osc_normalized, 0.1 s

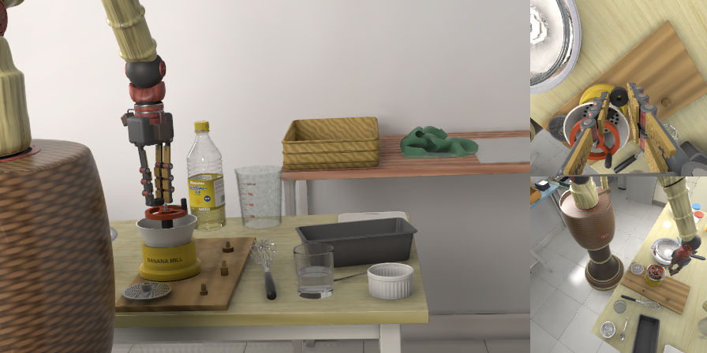R 700 192 165, 0 0 -100, 97 -23 0, 27. Base. Camera -827 -961 595, 85 49 -21, 49 -87 -6

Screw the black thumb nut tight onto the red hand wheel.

[-0.010, -0.012, 0.027, 0.002, -0.009, 0.312, 0.68, 0.000, 0.000, 0.000]
